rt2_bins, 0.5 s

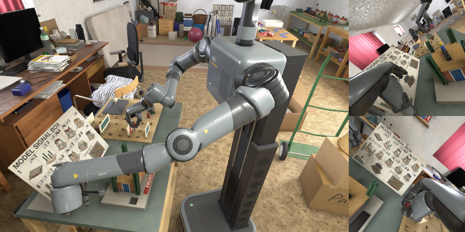R 472 -171 200, 6 -2 -100, 93 -35 7, 1, tips 17 36 123, 24 53 124, 6 56 125, -13 42 57. L 684 126 155, 4 -27 -96, -13 95 -27, 96, tips 17 13 122, 29 -106 123, 6 -107 125, -18 -107 121. Base. Camera 475 682 829, -20 -80 -57, -97 23 1

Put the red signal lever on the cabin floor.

0 149 223 135 128 128 128 255 128 128 128 128 128 128 128 128 128 128 128 128 128 128 128 128 128 128 0 128 128 128 128 128 128 128 128 128 128 128 128 128 128 128
